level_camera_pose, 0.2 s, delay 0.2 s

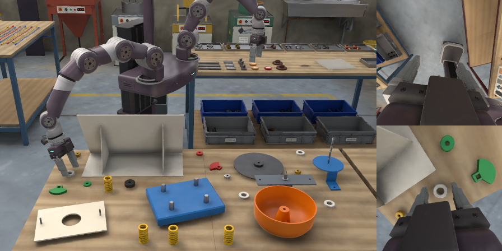R -475 884 1352, 29 95 -11, -35 0 -94, 60. L 361 581 1968, 0 100 0, -46 0 -89, 94. Base. Camera 914, 1 45 89, 100 -2 0
R381721588529595489465500406060 L590645742500600500454500411094 B500500500

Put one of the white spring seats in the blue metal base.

R381723588529595489465500406060
